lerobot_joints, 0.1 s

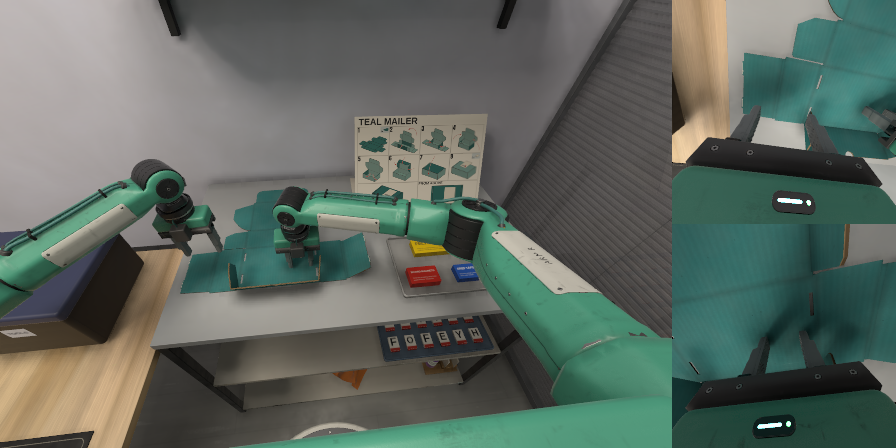R joints 70 10 -88 80 71 -85 70, 585 46 15, 0 1 -100, 2 -100 -1, 45. L joints 60 49 -61 101 75 -96 47, 585 281 103, 0 -6 -100, 2 -100 6, 67. Torso joints 633. Base. Head -6 46. Camera 131 -7 626, 69 -7 -72, -10 -100 0
{"right_j1.pos": 70.3, "right_j2.pos": 9.6, "right_j3.pos": -88.1, "right_j4.pos": 80.1, "right_j5.pos": 71.0, "right_j6.pos": -85.0, "right_j7.pos": 69.9, "right_grip.pos": 41, "left_j1.pos": 60.2, "left_j2.pos": 49.2, "left_j3.pos": -61.5, "left_j4.pos": 100.6, "left_j5.pos": 74.7, "left_j6.pos": -95.9, "left_j7.pos": 47.0, "left_grip.pos": 61, "t1.pos": 633.4, "forward.pos": 0.0, "left.pos": 0.0, "turn_left.pos": 0.0, "pan.pos": -5.7, "tilt.pos": 45.8}

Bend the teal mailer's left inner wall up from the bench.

{"right_j1.pos": 69.0, "right_j2.pos": 9.7, "right_j3.pos": -88.5, "right_j4.pos": 79.2, "right_j5.pos": 70.4, "right_j6.pos": -83.1, "right_j7.pos": 69.1, "right_grip.pos": 40, "left_j1.pos": 57.3, "left_j2.pos": 51.6, "left_j3.pos": -61.3, "left_j4.pos": 97.2, "left_j5.pos": 73.6, "left_j6.pos": -91.6, "left_j7.pos": 41.3, "left_grip.pos": 68, "t1.pos": 632.2, "forward.pos": -0.1, "left.pos": 0.0, "turn_left.pos": 0.0, "pan.pos": -5.6, "tilt.pos": 45.8}
